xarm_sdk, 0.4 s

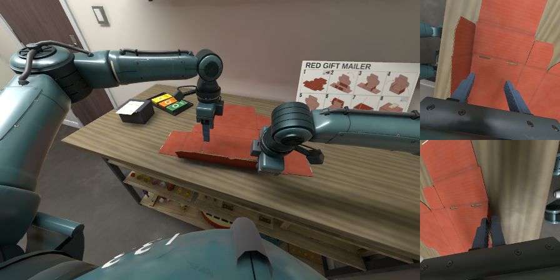R 410 -76 59, 34 2 -94, -94 -1 -34, 8. L 481 101 97, 1 0 -100, 100 1 1, 59. Base. Head 12 42. Camera 111 17 400, 73 16 -67, 21 -98 0
right.set_servo_cartesian([409.8, -76.3, 58.5, -160.2, 0.6, -89.1])
right.set_gripper_position(59)
left.set_servo_cartesian([481.1, 100.7, 97.1, 179.5, 0.2, 90.4])
left.set_gripper_position(459)
base.move(0.0, 0.0, 0.0)
head.move(12.1, 42.1)

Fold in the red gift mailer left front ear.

right.set_servo_cartesian([409.8, -76.3, 58.1, -160.2, 0.6, -89.1])
right.set_gripper_position(66)
left.set_servo_cartesian([370.1, 169.6, 96.6, 174.4, 0.0, 90.3])
left.set_gripper_position(337)
head.move(12.1, 42.0)
